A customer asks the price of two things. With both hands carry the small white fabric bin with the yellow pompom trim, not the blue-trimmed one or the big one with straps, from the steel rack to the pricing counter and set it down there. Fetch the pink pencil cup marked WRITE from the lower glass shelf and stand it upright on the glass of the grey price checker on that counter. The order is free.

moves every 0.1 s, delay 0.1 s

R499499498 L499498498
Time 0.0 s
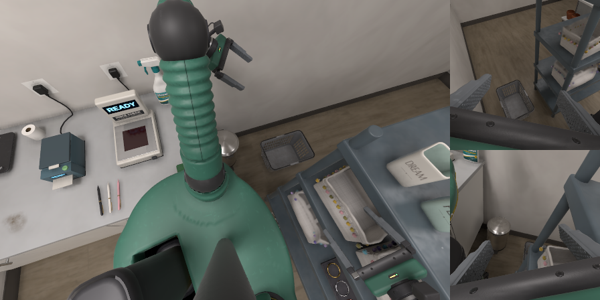C567 R583632257480552583577456546110e543540198 L521626385580559492473524407110e482547324 E566567

E491497
E469490
E438479
R500498499 E405468
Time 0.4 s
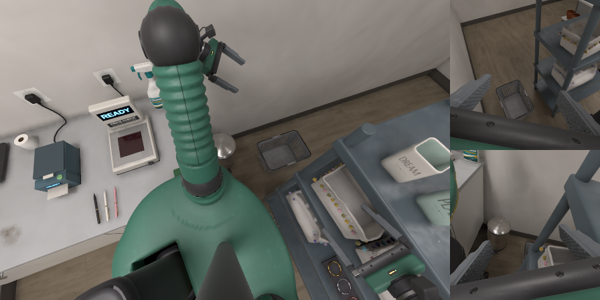C565 R582632262474552581574456551110e546540201 L511626386580559498480523405110e476548322 E561565

E378459
E361453
E355451
E363454
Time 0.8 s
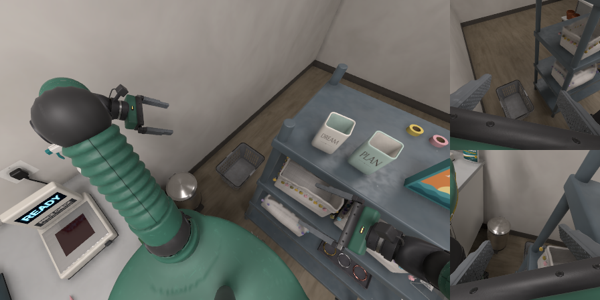C555 R559634297437552557538456581110e558542226 L435628368571559538530523408110e438550295 E531555

E382461
E412471
E448482
hold
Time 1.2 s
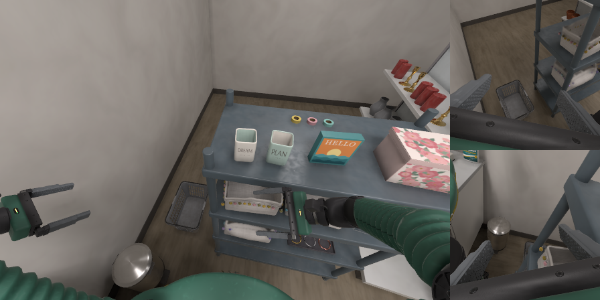C546 R523637316417552521495456590110e556545253 L380631320544559567571523433110e417552256 E503546

hold
hold
hold
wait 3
B495497501
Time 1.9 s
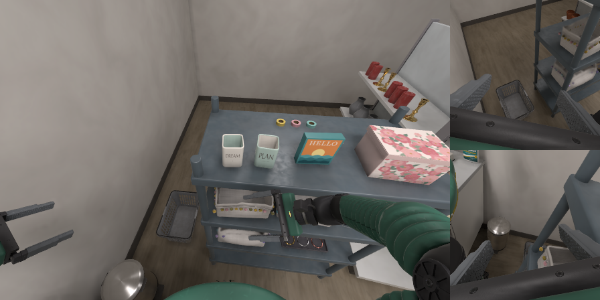C544 R518637316416552516490456589110e555545255 L376631313541559569574523437110e415553252 E500545

B486491503
B476485505
L505495494 B468480507
R506498494 B460475508
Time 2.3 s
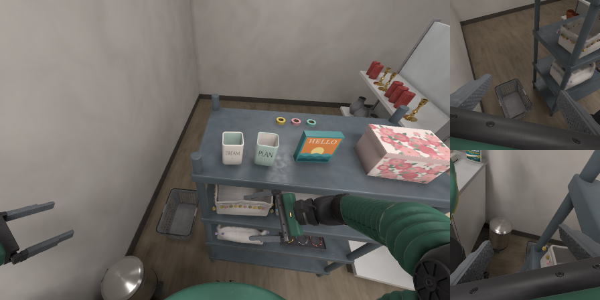C545 R520637315417553516490457590110e557545253 L377632312541560569574523437110e418552249 E500545

B453471509
B448469510
B446467511
B445466512
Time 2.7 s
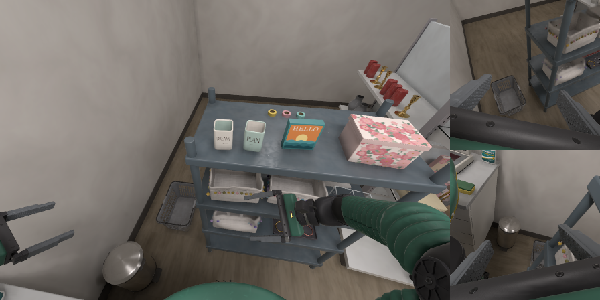C545 R520637316416552516490456589110e556545255 L377631313541560569574523437110e417552251 E500545

B446466512
B449468511
B453471509
B459475508
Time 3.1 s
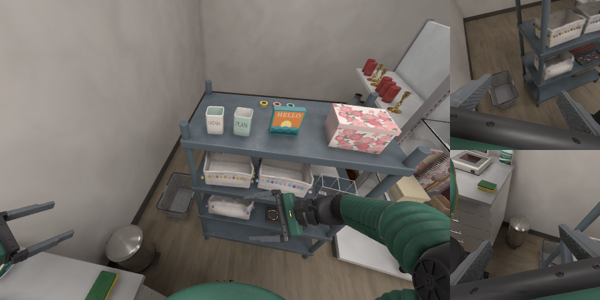C544 R519637317416552517490456589110e555545256 L376631313540559570574524437110e416553253 E500545

B466480507
B475485505
B485491503
hold
